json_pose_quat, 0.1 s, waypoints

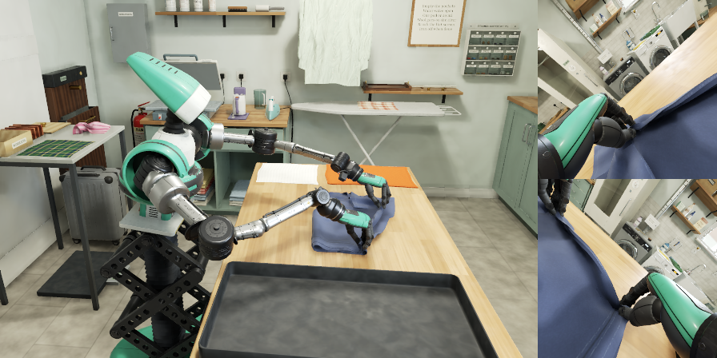R 688 -170 178, 26 3 -97, 96 14 26, 0, tips 16 38 125, 22 50 126, 8 49 126, -12 47 121, -28 49 109. L 790 118 181, 35 -7 -93, -91 21 -36, 0, tips 15 -37 125, 23 -51 126, 1 -51 127, -13 -47 122, -28 -49 109. Base. Camera 506 -1431 879, -8 93 -37, 100 9 0
{"right": {"position": [0.688, -0.170, 0.178], "rotation": [0.089, 0.650, 0.749, 0.094], "gripper": 0.000, "thumb": [0.016, 0.038, 0.125], "index": [0.022, 0.050, 0.126], "middle": [0.008, 0.049, 0.126], "ring": [-0.012, 0.047, 0.121], "little": [-0.028, 0.049, 0.109]}, "left": {"position": [0.790, 0.118, 0.181], "rotation": [0.118, -0.614, 0.768, -0.141], "gripper": 0.000, "thumb": [0.015, -0.037, 0.125], "index": [0.023, -0.051, 0.126], "middle": [0.001, -0.051, 0.127], "ring": [-0.013, -0.047, 0.122], "little": [-0.028, -0.049, 0.109]}, "base": [0.000, 0.000, 0.000]}

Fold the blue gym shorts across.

{"right": {"position": [0.688, -0.169, 0.178], "thumb": [0.019, 0.073, 0.107], "index": [0.018, 0.029, 0.116], "middle": [0.005, 0.038, 0.120]}, "left": {"position": [0.794, 0.118, 0.184], "rotation": [0.117, -0.611, 0.770, -0.140], "gripper": 0.004, "thumb": [0.015, -0.030, 0.124], "index": [0.022, -0.066, 0.127], "middle": [0.002, -0.070, 0.127], "ring": [-0.015, -0.074, 0.125], "little": [-0.031, -0.071, 0.111]}}
